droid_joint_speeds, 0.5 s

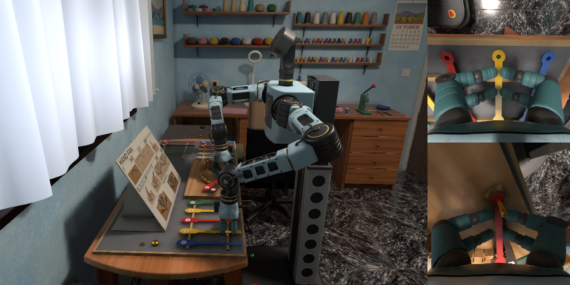R joints 86 7 -109 102 89 -66 -55, 311 62 41, -12 7 -99, -85 51 14, 13, tips 19 -15 109, 19 15 109, -19 15 109, -19 -15 109. L joints 94 104 -123 117 75 -65 -74, 297 460 11, 0 0 -100, 0 100 0, 1, tips 19 9 108, 19 -9 108, -19 -9 108, -19 9 108. Torso joints 684. Base. Camera 320 1376 662, 3 -95 -32, -100 -3 1

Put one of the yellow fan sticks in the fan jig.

[0.16, 0.12, 0.17, 0.17, 0.15, -0.15, 0.02, 0.88, 0.000, 0.000, 0.000, 0.000, 0.000, 0.000, 0.000, 0.000, 0.000, 0.000, 0.000, 0.000, 0.02, 0.03, 0.15, 0.32, -0.05, -0.24, 0.38, 0.99, 0.000, -0.005, -0.002, 0.000, 0.005, -0.004, 0.000, 0.007, -0.003, 0.000, -0.004, 0.000, 0.000, 0.000, 0.000, 0.000]
